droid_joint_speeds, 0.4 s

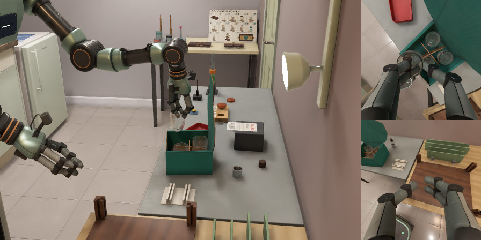R joints -14 23 123 38 -56 72, 499 -221 1042, 70 37 -62, 47 -88 0, 13, tips 0 -16 145, 12 15 146, -12 15 147. L joints 38 1 63 -10 -100 150, 614 286 987, 2 19 -98, 89 -46 -7, 2, tips 0 11 145, 12 -8 146, -12 -8 146. Torso joints 870. Base. Camera 999 -948 1521, -28 88 -40, 95 30 -1

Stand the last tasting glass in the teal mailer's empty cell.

[0.00, 0.00, 0.00, 0.00, 0.00, 0.00, 0.89, 0.000, 0.000, 0.000, 0.000, 0.000, 0.000, 0.000, 0.000, 0.000, 0.10, 0.03, -0.48, 0.03, 0.29, 0.42, 1.00, 0.000, 0.000, 0.000, 0.000, 0.000, 0.000, 0.000, 0.000, 0.000, 0.000, 0.000, 0.000, 0.000]
